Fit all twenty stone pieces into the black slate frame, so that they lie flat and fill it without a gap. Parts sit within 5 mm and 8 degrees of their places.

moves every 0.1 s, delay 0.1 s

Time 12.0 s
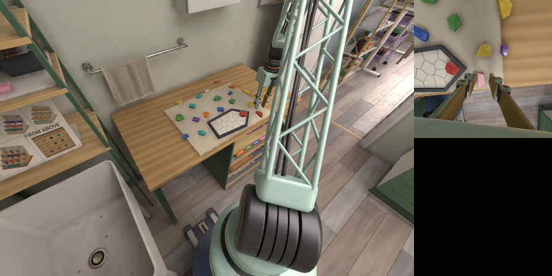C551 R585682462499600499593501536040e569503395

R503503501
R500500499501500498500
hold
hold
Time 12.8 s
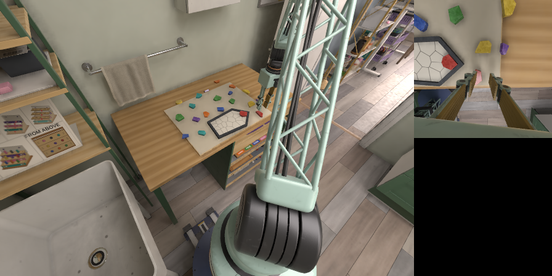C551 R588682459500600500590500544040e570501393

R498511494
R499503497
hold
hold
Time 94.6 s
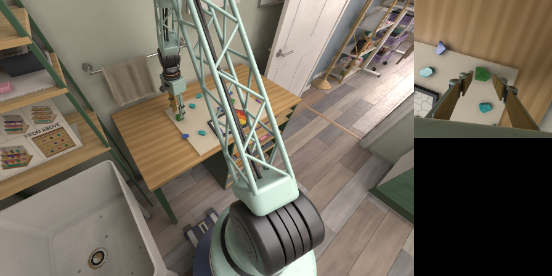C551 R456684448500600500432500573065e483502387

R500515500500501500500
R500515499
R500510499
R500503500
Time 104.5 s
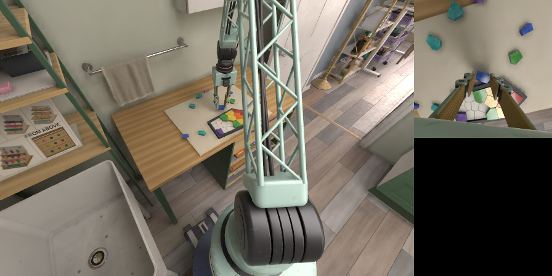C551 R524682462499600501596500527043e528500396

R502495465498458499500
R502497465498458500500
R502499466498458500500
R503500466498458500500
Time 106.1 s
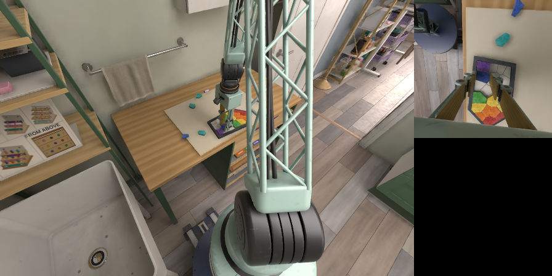C551 R526684420500600500451500587043e528487384

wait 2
R501501500
R501503500
R501506500
R500507500
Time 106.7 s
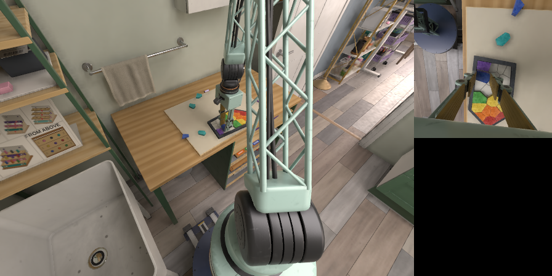C551 R526684420500600500451500587043e529487385

R500508499
R499507499
R499505498
R500502498
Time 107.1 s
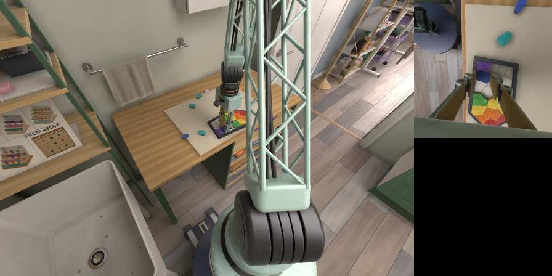C551 R526687420500600500451500587043e528489387

R500501498
hold
hold
R500500500500500500510
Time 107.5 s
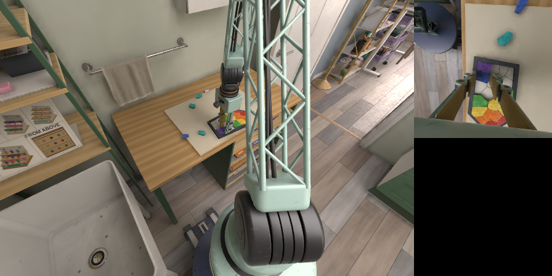C551 R526688419500600500451500587043e528490387

R500500500500500500506
hold
hold
hold
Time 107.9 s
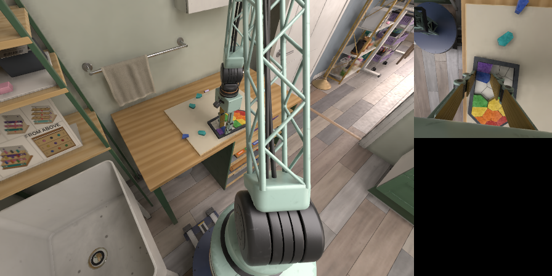C551 R526688419500600500451500587049e528490387

hold
R500493500
R499485503500501500495
R496483517499506500500
R491489535498513500500
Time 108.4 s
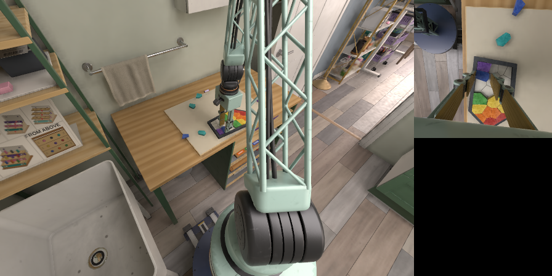C551 R526684420500600500452500588047e528487385

R486494551497519500500
R484495559497522500500
R483496563498524499500
R483498563499524499500
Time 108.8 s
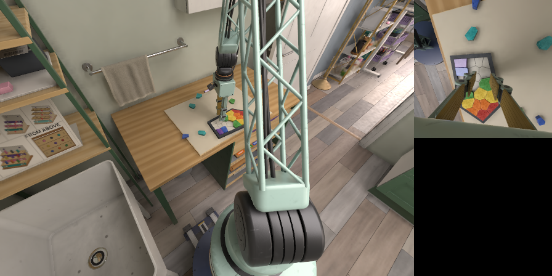C551 R520681442500600495478505597044e526491388

R482499562499523499500
R483500562500523499500
R483501563500524499500
R483501562500524499500
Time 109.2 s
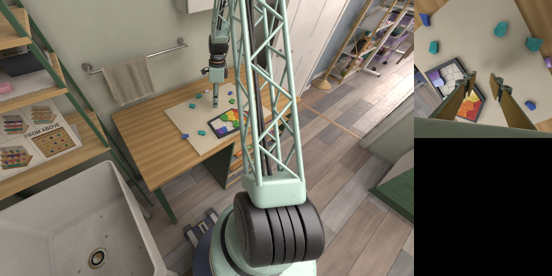C551 R514680464500600491508509599044e521503398

R483503563500523499500
R483503562500523498500
R483504562500523498500
R484505560500522498500
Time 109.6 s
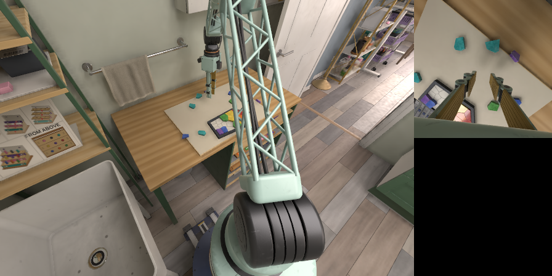C551 R507680490500599487542512590044e518521411

R485507557501521498500
R486509552501519498500
R489512540501515499500
R493514528502510499500
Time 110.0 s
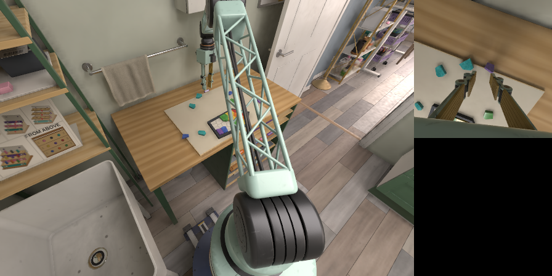C551 R500682516500599483569512571044e515546422

R496509515503506500500
R498504506
R500501501
hold
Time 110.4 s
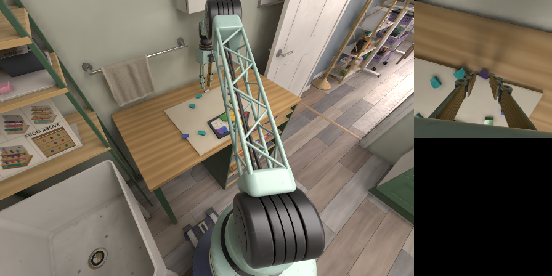C551 R499685521499599484575511566044e514557426

hold
hold
hold
hold
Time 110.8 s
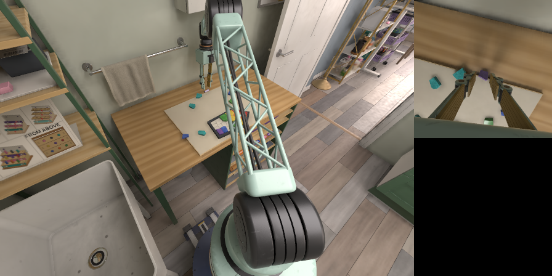C551 R499685521499599485575511566044e514555426

R500500501
hold
R499500501
hold
hold
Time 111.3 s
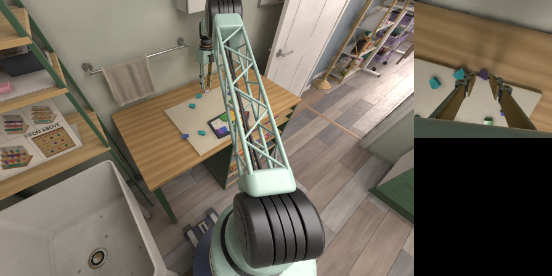C551 R499685521499599486575511566044e514556426

hold
R500508499498499500500
R499516499497498500500
R499518499498498500500
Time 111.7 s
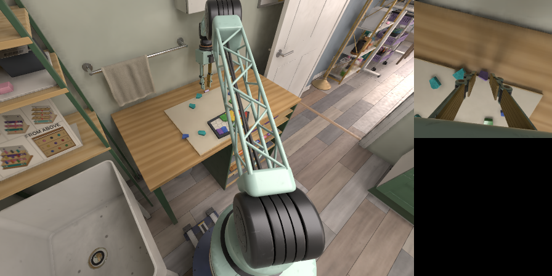C551 R499687521499599484574512566044e514557426

R500510499
R500503499
hold
hold
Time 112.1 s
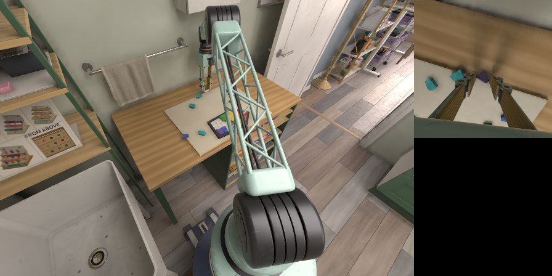C551 R499691521499599483573512567044e514562427

R500500500500500500474
hold
hold
hold
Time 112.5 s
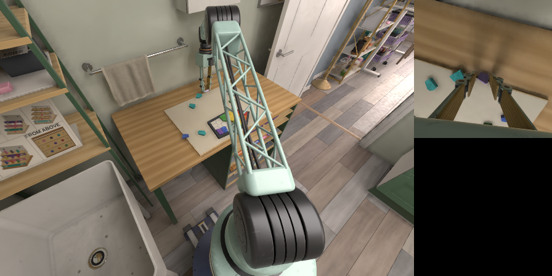C551 R498691521499599483573512567044e514562427

hold
hold
hold
hold
R502484496
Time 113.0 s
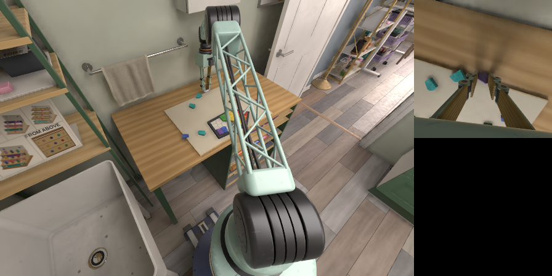C551 R498691521499599483573512567032e514562427

R504469493500499502500
R504469489503493508500
R503485486505487514500
R505495480507484517500
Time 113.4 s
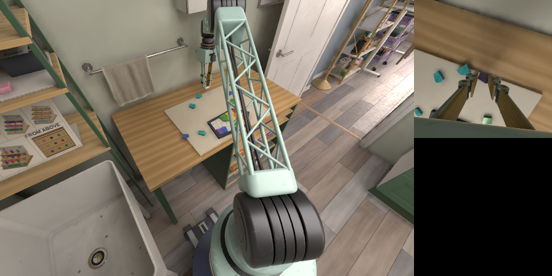C551 R499682518494599486567515573032e516550424

R507495477508483519500
R508496475509483519500
R507499476509483518500
R507500477510484516500
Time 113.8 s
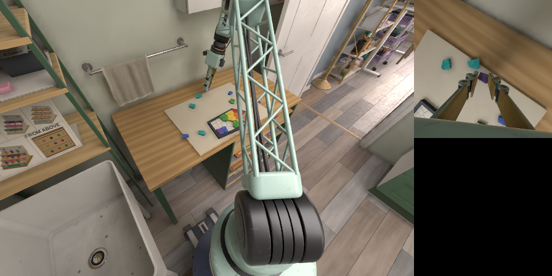C551 R502681508472596495543518588032e527532417

R507501479510485515500
R507504479510485515500
R507507480511486514500
R506512482510488513500
